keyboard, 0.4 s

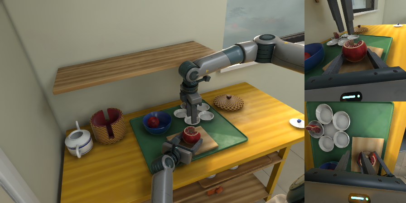R 133 583 749, 6 99 12, 25 10 -96, 42. L 119 659 686, 54 26 80, 83 0 -56, 85. Base. Camera 697, -5 53 84, 99 10 0

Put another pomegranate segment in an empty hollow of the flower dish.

R> a8 f6 s25 k5 e9 j4 L> x5
